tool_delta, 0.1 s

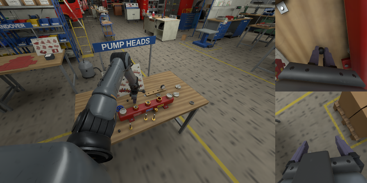R 204 757 -288, 47 88 4, 7 0 -100, 94. L -29 760 665, 0 100 1, -12 1 -99, 19. Base. Head 86 43. Camera 1610, 0 68 73, 100 0 0

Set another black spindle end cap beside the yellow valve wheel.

R500500500 L480505471500500500481 B500500500
